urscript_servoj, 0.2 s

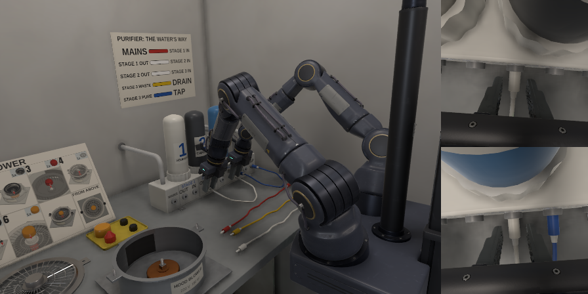R joints -11 51 -6 84 -35 31 33, 621 -138 49, 35 0 -93, 0 -100 0, 31. L joints -22 59 -3 76 -38 38 46, 621 18 48, 35 0 -94, 0 -100 0, 31. Torso joints 512. Base. Camera -203 792 528, 67 -69 -27, -73 -68 -6
servoj([-0.1996, 0.8885, -0.0984, 1.4670, -0.6136, 0.5420, 0.5789]) # right
rq_move(182) # right
servoj([-0.3883, 1.0341, -0.0590, 1.3238, -0.6663, 0.6563, 0.8056]) # left
rq_move(183) # left
set_torso([0.512])
set_base([0.000, 0.000, 0.0000])

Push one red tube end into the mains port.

servoj([-0.2134, 0.8401, -0.0949, 1.4915, -0.6054, 0.5706, 0.5785]) # right
servoj([-0.4058, 0.9828, -0.0573, 1.3529, -0.6564, 0.6851, 0.8111]) # left
